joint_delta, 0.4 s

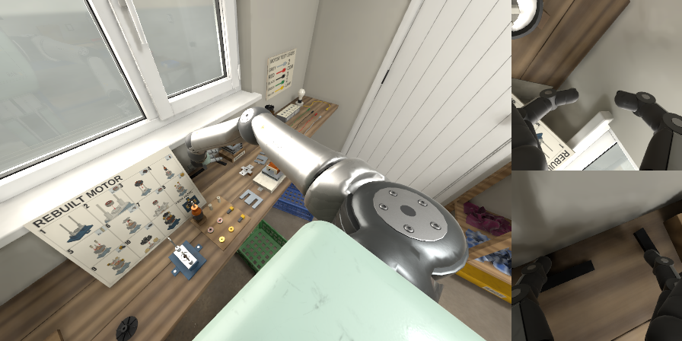R joints 88 19 -126 53 -41 -13 -132, 801 -288 43, 55 -21 -81, -17 -98 14, 112, tips 0 -65 145, 23 102 129, 0 64 147, -23 101 131. L joints 129 80 -123 136 -81 -30 13, 495 425 258, 59 26 -77, 43 70 57, 39, tips 0 29 129, 23 -102 130, 0 -27 131, -23 -103 129. Torso joints 734. Base. Head -42 46. Camera 115 -53 682, 51 -47 -72, -67 -74 0

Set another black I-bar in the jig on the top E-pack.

R486498493502514489496501t500500500i500500500m500499500r500502498 L500500500500500500501500t500500500i500500500m500499500r500500500 B500500500
